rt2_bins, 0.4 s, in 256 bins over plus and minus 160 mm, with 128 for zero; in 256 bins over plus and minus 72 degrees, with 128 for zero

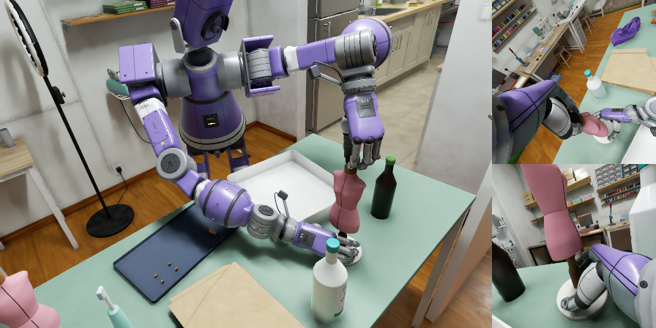R 539 300 32, -22 79 -57, 87 42 24, 62, tips 15 10 125, 21 87 125, 4 87 125, -13 87 122. L 546 293 294, -18 1 -98, -98 4 18, 18, tips 15 -30 124, 21 -62 125, 4 -62 125, -13 -57 122. Base. Camera 1062 21 661, -83 7 -55, 15 99 -9

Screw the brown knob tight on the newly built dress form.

0 128 128 128 128 128 128 74 128 126 128 128 128 128 128 128 128 129 129 127 127 128 128 128 128 44 247 128 128 128 128 128 128 128 128 128 128 128 128 128 128 128
